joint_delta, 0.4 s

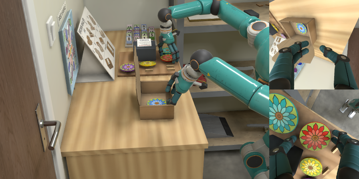R joints 105 96 -71 96 99 -94 -98, 500 -432 34, -8 -6 -100, -56 83 -1, 98, tips 0 -58 146, 12 57 146, -12 57 147. L joints 104 90 -50 111 108 -66 -48, 556 192 157, 36 -50 -79, 22 87 -45, 29, tips 0 24 145, 12 -22 147, -12 -22 146. Torso joints 314. Base. Camera 679 1305 801, 0 -88 -48, -100 2 -4

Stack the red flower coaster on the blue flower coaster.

R499500501501500500500475t500512500i500486500m500487500 L500500500500500500500499t500500500i500500500m500500500 B500500500
